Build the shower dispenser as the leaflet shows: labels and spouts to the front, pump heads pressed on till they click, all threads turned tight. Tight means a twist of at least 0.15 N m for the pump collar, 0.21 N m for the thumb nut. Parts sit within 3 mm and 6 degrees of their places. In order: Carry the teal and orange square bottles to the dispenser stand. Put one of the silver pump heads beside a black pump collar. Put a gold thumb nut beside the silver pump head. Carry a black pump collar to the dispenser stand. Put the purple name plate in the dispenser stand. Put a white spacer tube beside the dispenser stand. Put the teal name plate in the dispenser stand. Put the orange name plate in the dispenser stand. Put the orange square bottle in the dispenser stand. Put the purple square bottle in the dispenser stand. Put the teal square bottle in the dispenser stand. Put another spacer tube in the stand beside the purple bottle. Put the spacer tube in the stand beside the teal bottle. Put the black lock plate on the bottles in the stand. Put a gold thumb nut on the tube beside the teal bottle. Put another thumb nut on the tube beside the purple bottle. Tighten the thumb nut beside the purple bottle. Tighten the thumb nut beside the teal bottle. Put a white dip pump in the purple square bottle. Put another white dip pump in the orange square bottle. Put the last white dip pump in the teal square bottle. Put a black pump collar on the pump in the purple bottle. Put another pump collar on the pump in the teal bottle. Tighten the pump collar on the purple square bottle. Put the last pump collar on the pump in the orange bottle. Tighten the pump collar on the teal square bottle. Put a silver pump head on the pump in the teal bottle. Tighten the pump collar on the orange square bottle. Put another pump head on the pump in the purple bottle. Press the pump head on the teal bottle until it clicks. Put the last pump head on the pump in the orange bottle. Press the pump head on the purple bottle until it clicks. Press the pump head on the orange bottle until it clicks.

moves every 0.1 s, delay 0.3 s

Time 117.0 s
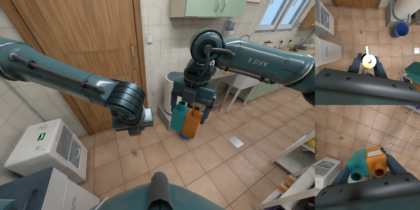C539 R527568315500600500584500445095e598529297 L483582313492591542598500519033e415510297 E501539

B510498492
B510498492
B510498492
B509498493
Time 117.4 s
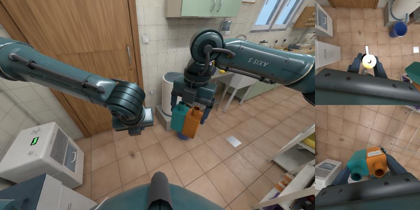C539 R527568315500600500584500445095e599529297 L483582313492591542598500519033e415510297 E501539

B508498493
B508499494
B507499495
B506499496
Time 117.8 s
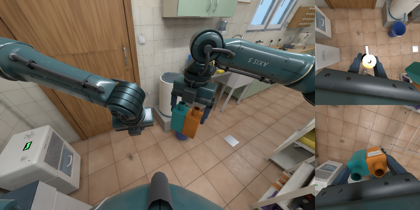C539 R527568315500600500584500445095e599529297 L483582313492591541598500519033e415510297 E501539

B505499496
B503499497
B502499498
hold
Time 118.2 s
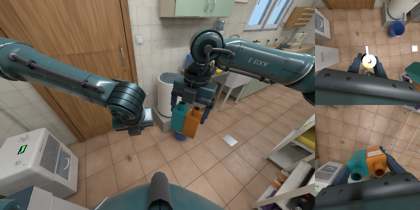C539 R527568315500600500584500445095e599529297 L483582313493591542598500519033e415510297 E501539

B506499495
B513498489
B516497488
B510498493
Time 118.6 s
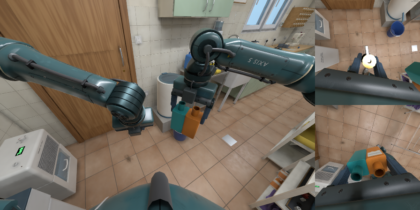C539 R527568315500600500584500445095e599529297 L483582313493591542598499519033e415510297 E501539

hold
hold
B500500499
B502500498
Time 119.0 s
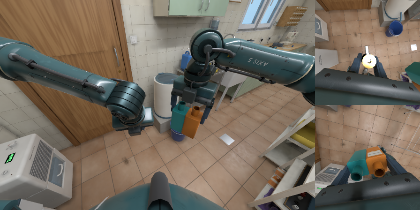C540 R527568314500600500584500445095e599529296 L482582313492591541598500519033e415510297 E501539

B503499498
B504499497
B504499497
B504499496
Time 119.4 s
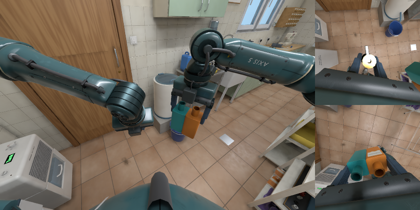C539 R527568315500600500584500445095e599529297 L483582313492591542598500519033e415510297 E501539

B505499496
B506499496
B506499495
B507499494
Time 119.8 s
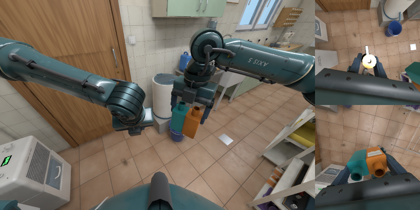C539 R527568315500600500584500445095e599529297 L483582313493591542598499519033e415510297 E501539

B507499494
B508498494
B508498494
B508498494
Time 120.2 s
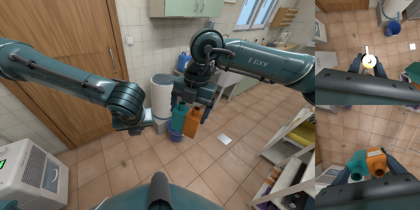C539 R527568315500600500584500445095e599529297 L483582313493591542598499519033e415510297 E501539

B509498493
B509498493
B509499492
B510499492
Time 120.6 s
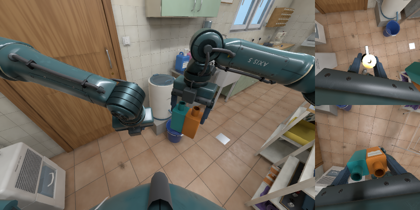C539 R527568315500600500584500445095e599529297 L483582313492591542598500519033e415510297 E501539

B510498492
B510497492
B510498492
B511498492
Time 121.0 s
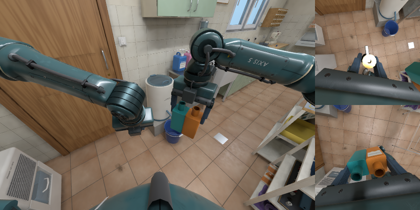C539 R527568315500600500584500445095e599529297 L483582313493591542598499519033e415510297 E501539

B511498491
B511498491
B510498491
B510498492
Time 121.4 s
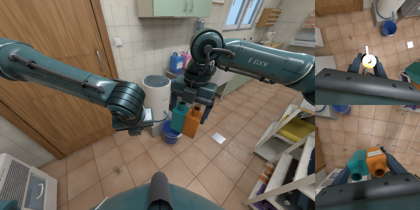C539 R527568315500600500584500445095e599529297 L483582313492591542598500519033e415510298 E501539

B511498492
B511498492
B511497491
B510497491
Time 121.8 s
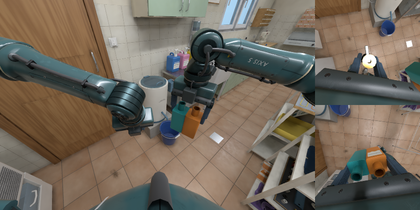C539 R527568315500600500584500445095e599529297 L483582313492591542598500519033e415510297 E501539

B510498492
B510499493
B510498492
B509498492
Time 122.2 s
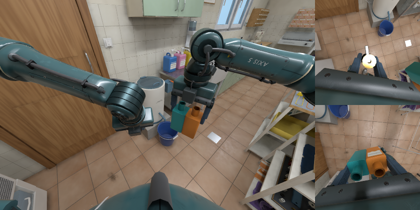C539 R527568315500600500584500445095e598529297 L483582313492591542598500519033e415510297 E501539

B509498493
B509498493
B508498493
B508499494
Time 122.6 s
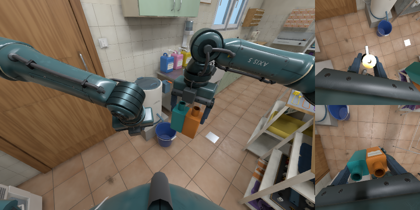C539 R527568315500600500584500445095e598529297 L483582313492591542598500519033e415510297 E501539

B508499494
B507499494
B506498495
B506498495
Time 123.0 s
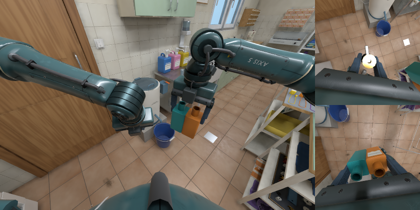C539 R527568315500600500584500445095e599529297 L483582313492591542598500519033e415510297 E501539

B506499496
B505499496
B504499496
B504499497
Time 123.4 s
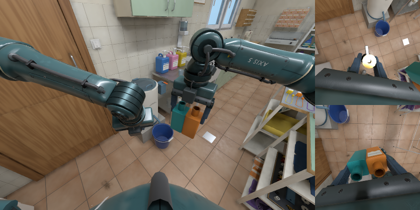C539 R527568315500600500584500445095e599529297 L483582313492591542598500519033e415510297 E501539

B504500498
B503500498
B502500498
hold
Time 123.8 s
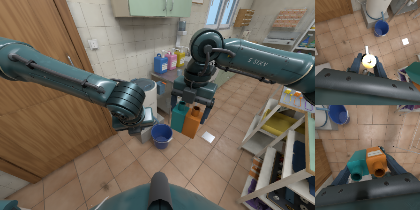C539 R527568315500600500584500445095e599529297 L483582313492591542598500519033e415510297 E501539

hold
B502499498
B509498493
B515497488
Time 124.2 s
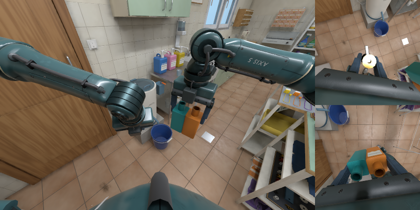C539 R527568315500600500584500445095e599529297 L483582313492591542598500519033e415510298 E501539

B515497488
hold
B502500499
B500500500
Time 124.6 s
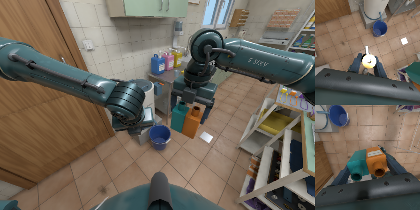C539 R527568315500600500584500445095e598529297 L483582313493591542598499519033e415510296 E501539

B501500499
B502499498
B503499497
B504499497
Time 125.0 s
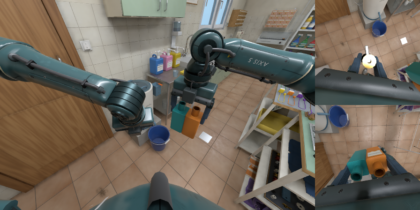C539 R527568315500600500584500445095e599529298 L483582314493591542598499519033e416510298 E501539

B504500497
B505499497
B505499496
B506499495
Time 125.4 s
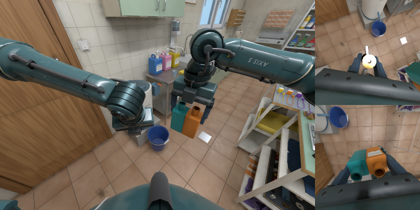C539 R527568315500600500584500445095e599529297 L483582313492591542598499519033e415510298 E501539

B506499495
B507498495
B507498494
B508499493
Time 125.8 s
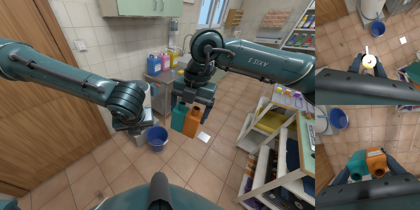C539 R527568315500600500584500445095e599529297 L483582313492591542598500519033e415510297 E501539

B508499493
B508498494
B509498493
B509498493
